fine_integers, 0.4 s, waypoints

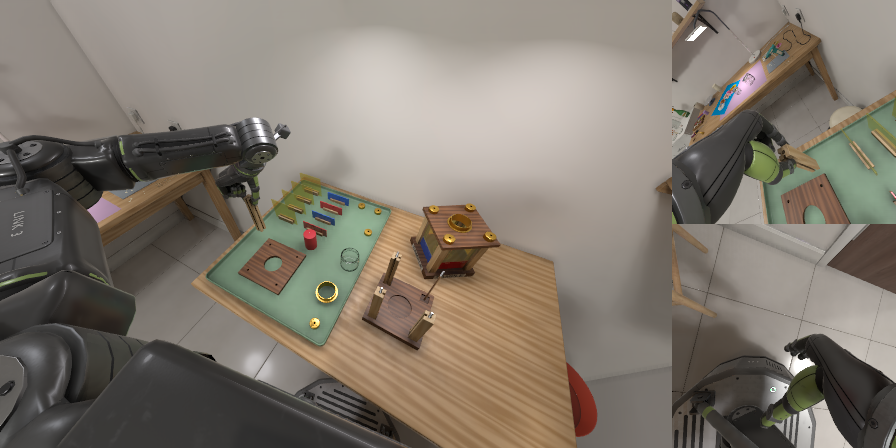R -63 -311 445, 37 52 -77, -38 -67 -64, 96, tips 15 -12 123, 21 106 124, 4 106 125, -13 107 122, -28 104 102. L 449 395 1021, -1 0 -100, -13 -99 0, 8, tips 15 -30 124, 15 -61 126, 6 -44 71, -10 -41 63, -21 -39 57. Base. Head 19 48. Camera 95 26 1425, 63 22 -74, 32 -95 0
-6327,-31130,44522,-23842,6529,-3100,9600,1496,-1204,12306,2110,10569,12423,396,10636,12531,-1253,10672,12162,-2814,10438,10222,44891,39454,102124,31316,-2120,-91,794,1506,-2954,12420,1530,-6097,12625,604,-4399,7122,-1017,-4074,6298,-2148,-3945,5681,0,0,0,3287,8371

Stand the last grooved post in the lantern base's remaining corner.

-6335,-31121,44520,-23839,6522,-3103,9600,1492,-1200,12307,2112,10562,12425,393,10631,12533,-1256,10666,12164,-2816,10434,10224,45380,39325,103190,31332,-2122,-56,0,1525,-3327,12345,1554,-5703,12528,594,-4393,7167,-1026,-4042,6296,-2093,-3954,5716,5,-6,0,3281,8370
